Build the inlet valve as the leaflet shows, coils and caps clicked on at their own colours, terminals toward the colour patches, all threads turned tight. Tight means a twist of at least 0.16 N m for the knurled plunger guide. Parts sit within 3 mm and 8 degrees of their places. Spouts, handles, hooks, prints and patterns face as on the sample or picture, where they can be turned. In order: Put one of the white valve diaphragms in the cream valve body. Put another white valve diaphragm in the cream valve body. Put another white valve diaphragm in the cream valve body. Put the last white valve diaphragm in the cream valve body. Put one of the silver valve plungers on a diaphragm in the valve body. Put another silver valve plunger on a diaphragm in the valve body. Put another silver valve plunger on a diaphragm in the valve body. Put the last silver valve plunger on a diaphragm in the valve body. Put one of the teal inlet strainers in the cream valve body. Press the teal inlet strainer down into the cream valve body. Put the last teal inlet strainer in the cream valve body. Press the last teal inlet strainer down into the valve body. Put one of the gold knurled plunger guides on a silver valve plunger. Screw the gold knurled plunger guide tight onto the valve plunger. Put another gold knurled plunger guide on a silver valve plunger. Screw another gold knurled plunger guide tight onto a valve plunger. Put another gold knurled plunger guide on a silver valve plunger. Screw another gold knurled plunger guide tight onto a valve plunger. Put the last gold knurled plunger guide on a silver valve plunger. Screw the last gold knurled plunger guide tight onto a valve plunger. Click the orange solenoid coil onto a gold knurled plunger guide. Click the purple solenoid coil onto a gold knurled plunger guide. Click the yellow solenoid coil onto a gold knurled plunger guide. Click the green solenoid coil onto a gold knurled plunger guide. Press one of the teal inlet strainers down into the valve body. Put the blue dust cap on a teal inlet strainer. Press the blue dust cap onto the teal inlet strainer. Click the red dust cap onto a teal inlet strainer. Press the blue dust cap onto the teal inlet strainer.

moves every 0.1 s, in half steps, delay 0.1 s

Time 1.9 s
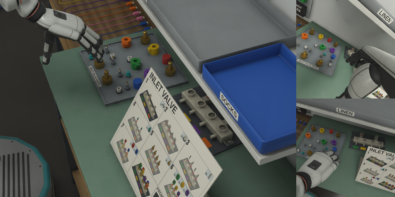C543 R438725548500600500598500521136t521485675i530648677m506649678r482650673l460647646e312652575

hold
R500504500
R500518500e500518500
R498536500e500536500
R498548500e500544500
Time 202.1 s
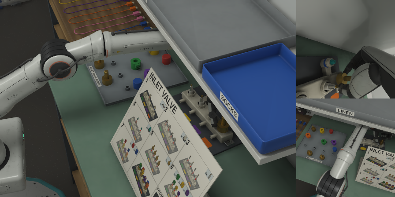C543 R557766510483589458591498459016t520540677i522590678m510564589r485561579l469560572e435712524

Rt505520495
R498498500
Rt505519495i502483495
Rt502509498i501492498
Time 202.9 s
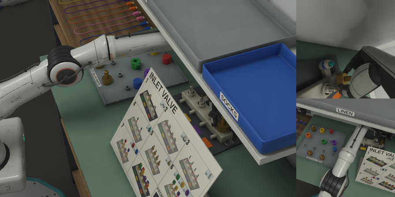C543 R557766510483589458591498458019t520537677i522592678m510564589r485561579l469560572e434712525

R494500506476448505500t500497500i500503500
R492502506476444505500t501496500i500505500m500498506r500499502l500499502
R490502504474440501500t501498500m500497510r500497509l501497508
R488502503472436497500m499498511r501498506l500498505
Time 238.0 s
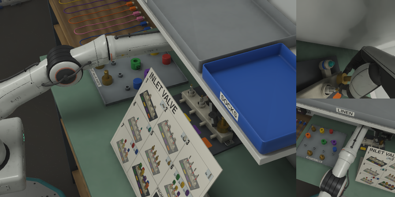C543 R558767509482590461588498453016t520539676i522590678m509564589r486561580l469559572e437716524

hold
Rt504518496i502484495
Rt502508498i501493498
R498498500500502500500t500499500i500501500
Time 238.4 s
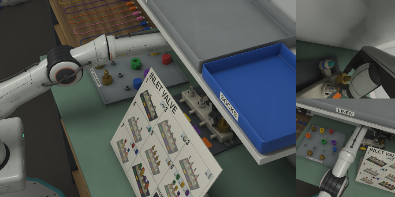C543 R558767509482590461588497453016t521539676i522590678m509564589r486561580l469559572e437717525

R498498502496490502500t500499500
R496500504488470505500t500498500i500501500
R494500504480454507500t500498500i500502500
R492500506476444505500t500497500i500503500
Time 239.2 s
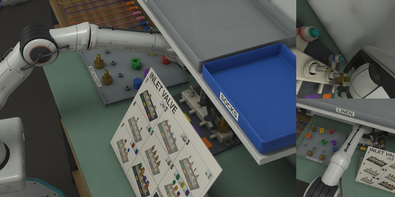C543 R557767510509574433599498512027t521532676i522599678m509563596r486558586l469557577e422695523

R488504501480450495500t500502500m499499507r500500503l500501504
R490504498488466497500m500499505l500500502
R494502498496484498500m500500503r500500503l500500502
Rr500500503
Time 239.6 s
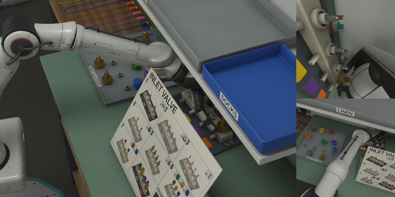C543 R557767511534564431590499543025t521534676i522599678m509562604r486558590l469557582e412685519

Rr500500503l501499502
hold
Rt500504500i499494500r500499502
hold
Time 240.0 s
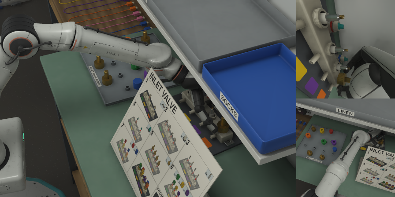C543 R557767510534564431590499543025t521534676i522599678m509562605r486558593l470556584e412685518

R498498498t500504500i500494499
R498498498500498500500t500504500i500493499
Rt500499500i500495500
R498498498500498500500t500502499i500498499
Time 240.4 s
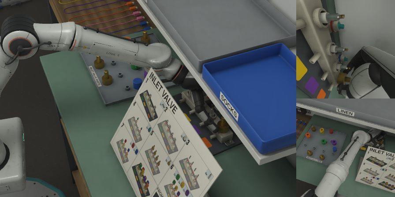C543 R557767510534564431590499544018t521538677i521592678m509562605r486557594l470556584e412685518

R500498498502506500500t500510498i501492498m500500497r500500497l500500498
R504496498508520502500t501517496i502485495m500500495r500500496l501500496
R508494498516536505500t501518496i502483495r500500496l501501496
R510492496524554507500t502519495i503483495m500500495r500500496l501501496
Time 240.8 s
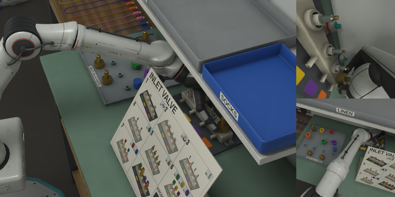C543 R557767510526568431594498534016t521539676i522590677m509562601r486557590l470556581e413687519

R508494496524556505500m500500496r500500496l501501496
R506494496520546501500m500500496r500501496
R502496498512528499500m500500496r500501496l500501497
R500498500504512500500
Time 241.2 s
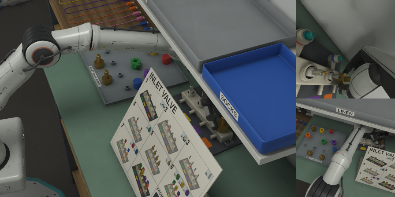C543 R557767510500579439600498498016t521539676i523590677m509562596r486558585l470557577e424697523

R498498500m500500496r499501496l500501497
Rt504519495m500500496l500501497
hold
R498498498504506500500m500502498r500502498l500501499
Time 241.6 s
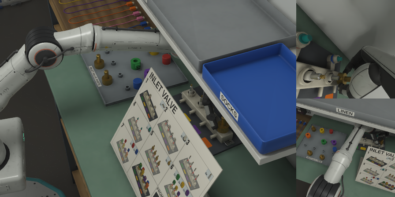C543 R557767510498580440600498495015t520539676i523590677m509562591r486558581l469559573e425699523

R500496498510518498500
R502496496516532497500
R504496494520546495500
R504496492520548493500
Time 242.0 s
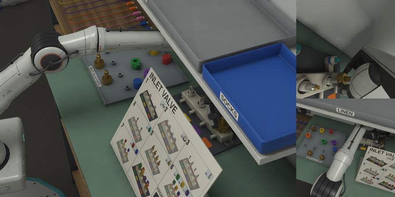C543 R557767510490585448597498477016t520539676i523590677m509564589r486560580l469559573e428703524

R502496494516540495500
R500496496510526496500t507519496i501485496r499501499
R498498498504512498500
hold
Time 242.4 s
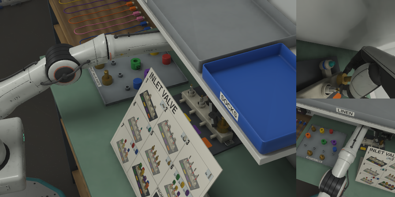C543 R558767510483590461589497454016t518539676i522589677m509564589r486560579l469559573e436715524

Rt509520495
hold
hold
hold
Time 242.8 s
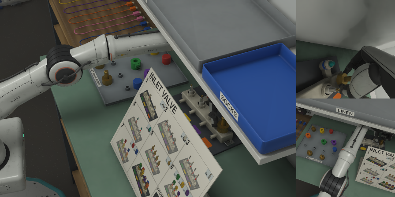C543 R558767510482590461588497454016t518539676i522590677m509564589r485561579l469559572e436716524

R496500498
hold
Rt510519495
hold
R496500500
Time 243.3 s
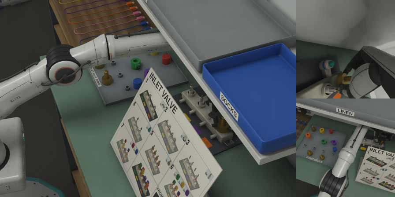C543 R558767510482590461589497454016t519539676i522590677m509564589r485561579l469559572e436716524

Rt507515496i501489497
Rt502505499i500496499
R496500498498500500500t500499500i500501500
R496500500492486504500t500498500
R496500504486468507500t500498500i500501500
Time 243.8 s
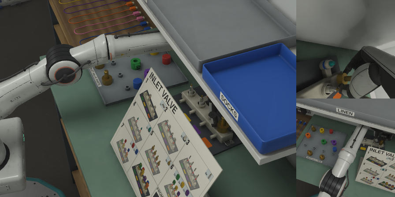C543 R557767510482590460589497454018t519539676i522592678m509564589r485561579l469559572e436715525

R494500506480452505500t500497500i500501500
R492500506474444505500t500496500i500504500m500499502r500499502l500499502
R490500506472438503500t501497500i500505500m500501505r501496504l500500504
R488500505472436499500m500498509r500498508l501497507
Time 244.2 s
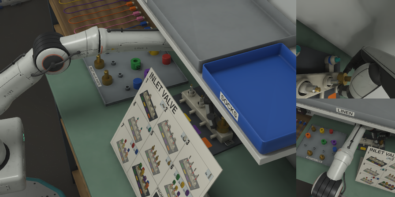C543 R557767510493582443599498485023t519535676i522594678m509564590r485560580l469559573e428702524

R486500503472436495500t501500500m500500508r500499506l501499504
R486502503478444495500m500499504r500500504l501497505
R488504501482454495500m500500503r500500503l501498504
R492500498490472496500t501500500m499500503r500500503l501498504
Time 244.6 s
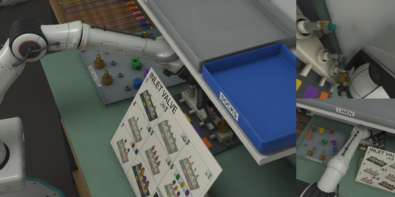C543 R557767510523568430595499531025t520534676i522598678m509563599r486557588l469557580e415688520

Rm499500503r500500503l501500503
R498498498502498500500i499500500m500500503r500500503
Rm500500503r500500503
hold
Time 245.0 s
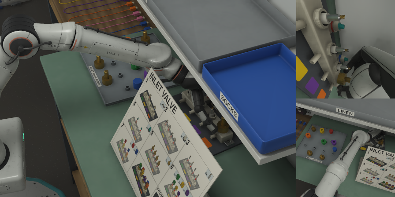C543 R556768510533564431590499543025t521534676i522599678m509562603r486557592l470555584e412685518

Rm500499502
hold
Rm500500501
R500496500
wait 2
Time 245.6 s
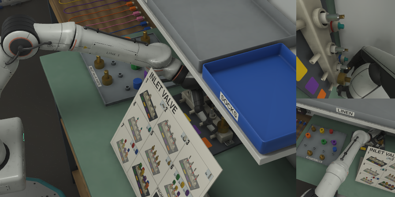C543 R557767510533564431590499543025t521534676i521599678m509562605r486557594l470555585e412685518

hold
Rt500504500i500496500
Ri500495500
R498498498t500504500i500495500
R498498498500498498500t500504500i500495500
R498498498500496498500i500495500
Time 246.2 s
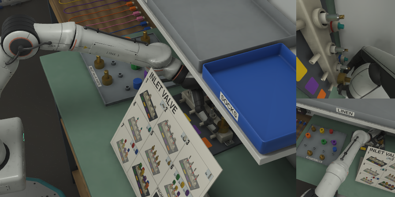C543 R557767510533564431590499543019t521538676i522595678m509562605r486557594l470555585e412685518

R498498498500498500500t500498500i500495500
R502496498506512502500t500503499i500496499r500500499
R506494498512530505500t501511498i502489497m500500496r500501496l500501497
R510494496520548507500t501518496i502483495r500500496l501500496
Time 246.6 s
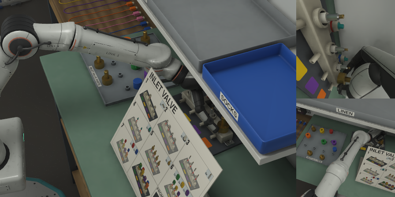C543 R557767510532565431591498541017t521538676i522592679m509562605r486557594l470555585e412686519

R510494498526558505500t501518496i502483495m500500495r500500496l501501496
R506494498522552503500t503520495i502483495m500500495r500500496l501501496
R502494496516538501500r500500496
R498496498508520500500t506521494m500500496r500501496l500501497
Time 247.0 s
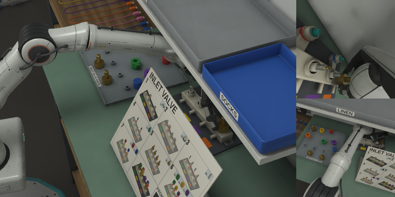C543 R558767510504578437600498504016t518538677i522589677m509562599r486557588l470557579e422696522

Rm500500496r500501496l500501497
R496498498
Rt508520495m500500496r499501496l500501497
R496498498500504500500
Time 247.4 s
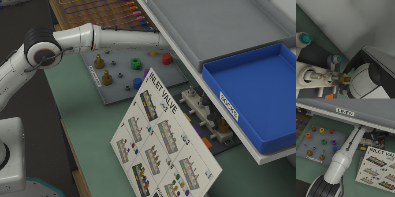C543 R558767510500580440600498496016t518539676i522590678m509562594r486558583l470558576e424698523

R498496496504514500500m500501496r499502498l500501498
R500496496510528500500
R502496492518544497500m500501498r500502499
R502496490522552495500t510521495i501484496l500500499
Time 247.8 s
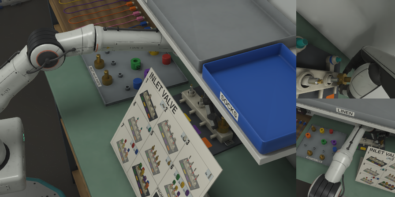C543 R558767510493584446598497483017t516538677i523590678m509563589r486560580l469559573e429704524

R500496492518546495500
R500496500512534495500
R498498502506520496500
R498498504t513521495i502486496
